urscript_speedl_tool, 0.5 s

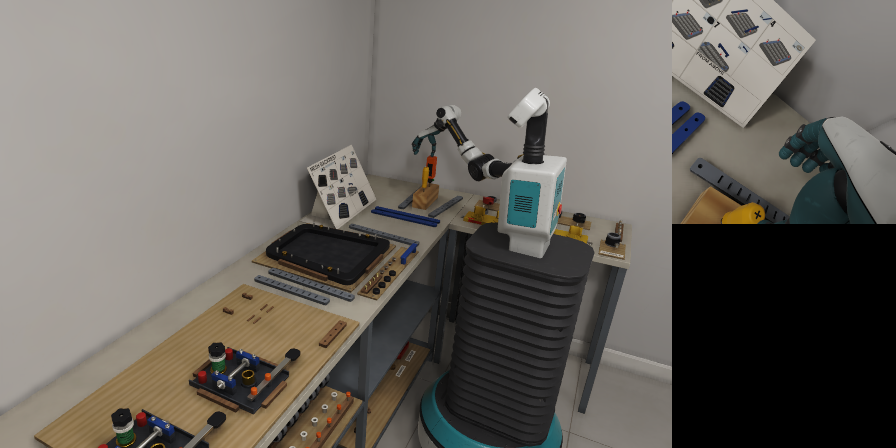R 429 703 2355, 0 100 0, -89 0 45, 64, tips 15 7 124, 21 86 125, 4 86 125, -12 87 122, -27 89 109. Base. Camera 1773, 1 42 91, 100 -2 0

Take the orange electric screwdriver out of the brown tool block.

speedl(in_tool([0.000, 0.000, 0.000, 0.00, 0.00, 0.00]), a=5)
rq_move(86)
set_thumb([0.000, 0.000, 0.000])
set_index([0.000, 0.000, 0.000])
set_middle([0.000, 0.000, 0.000])
set_ring([0.000, 0.000, 0.000])
set_little([0.000, 0.000, 0.000])
set_base([-0.005, -0.113, -0.042])
